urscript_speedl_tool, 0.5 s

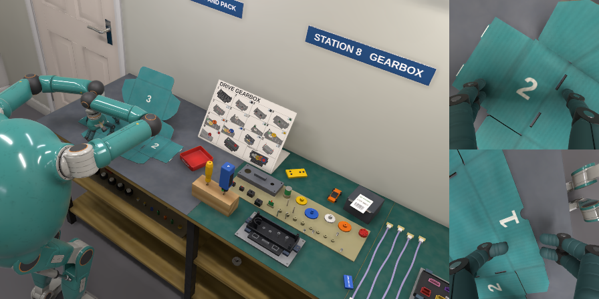R -458 1238 1476, 13 99 8, -73 15 -67, 45, tips 0 -32 129, 12 30 130, -12 30 131. L -498 1253 1643, -2 97 25, 100 2 2, 126, tips 0 72 146, 12 -71 147, -12 -72 146. Base. Camera 1273, 6 64 76, 100 -9 0

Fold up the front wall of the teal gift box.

speedl(in_tool([0.002, 0.002, 0.043, 0.00, 0.00, 0.00]), a=5) # right
rq_move(165) # right
set_thumb([0.000, 0.000, 0.000]) # right
set_index([0.000, 0.000, 0.000]) # right
set_middle([0.000, 0.000, 0.000]) # right
speedl(in_tool([0.000, 0.002, 0.006, 0.00, 0.00, 0.00]), a=5) # left
rq_move(1) # left
set_thumb([0.000, 0.000, 0.000]) # left
set_index([0.000, 0.000, 0.000]) # left
set_middle([0.000, 0.002, 0.001]) # left
set_base([0.000, 0.000, 0.000])
